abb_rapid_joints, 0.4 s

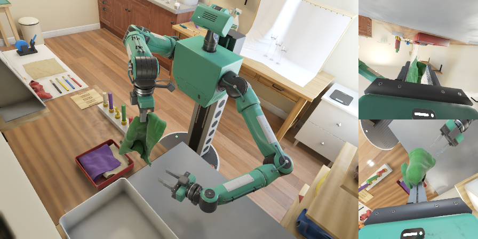R joints 116 -13 -94 47 115 -100 -94, 614 172 1165, 1 0 -100, 42 91 0, 2. L joints 34 64 -41 92 148 -60 93, 591 306 922, 20 -96 -17, 98 21 0, 43. Torso joints 576. Base. Camera 991 646 1727, -58 -46 -67, -71 69 14
T_ROB_R: MoveAbsJ [116.2,-13.0,-94.5,46.9,115.3,-99.6,-94.1], vmax, fine, tool0;
T_ROB_R: g_MoveTo 2.1;
T_ROB_L: MoveAbsJ [34.1,63.7,-40.8,91.6,148.3,-59.6,92.7], vmax, fine, tool0;
T_ROB_L: g_MoveTo 43.3;
Set_torso [576.1];
Set_base [0.0,0.0,0.0];

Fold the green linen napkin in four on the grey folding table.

T_ROB_R: MoveAbsJ [116.2,-13.0,-94.5,46.9,115.3,-99.6,-94.2], vmax, fine, tool0;
T_ROB_R: g_MoveTo 0.4;
T_ROB_L: MoveAbsJ [32.9,61.9,-39.7,93.0,147.2,-57.3,93.2], vmax, fine, tool0;
T_ROB_L: g_MoveTo 41.3;
Set_base [-0.1,0.0,0.0];
